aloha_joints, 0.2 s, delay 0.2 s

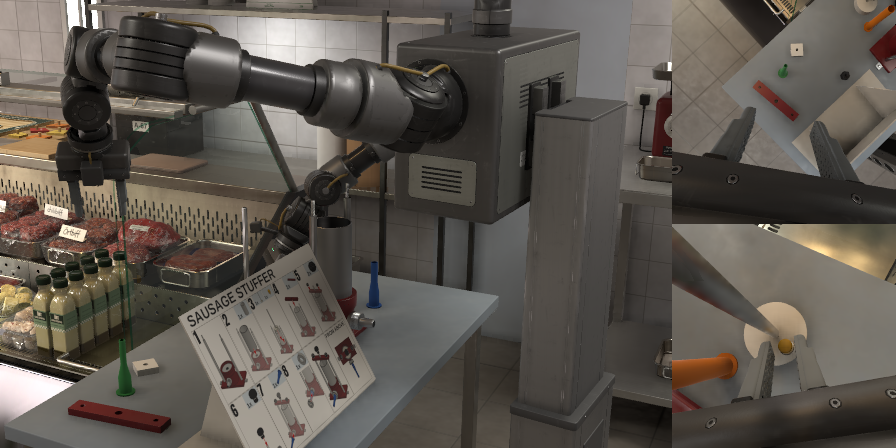R joints 66 19 -110 59 -22 -3 -97, 653 -128 59, 37 38 -85, 72 -69 0, 23. L joints 121 60 -122 98 -61 19 -99, 555 415 412, 24 -29 -93, -76 -65 0, 60. Torso joints 934. Base. Camera -587 1459 842, 52 -80 -29, -84 -54 0
[2.114, 1.053, -2.136, 1.709, -1.061, 0.329, -1.731, 0.54, 1.146, 0.335, -1.922, 1.037, -0.388, -0.060, -1.689, 0.21, 0.934, 0.000, 0.000, 0.000]

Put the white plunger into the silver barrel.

[2.114, 1.054, -2.136, 1.709, -1.060, 0.330, -1.732, 0.54, 1.307, 0.426, -1.882, 1.255, -0.565, -0.108, -1.592, 0.21, 0.934, 0.000, 0.000, 0.000]
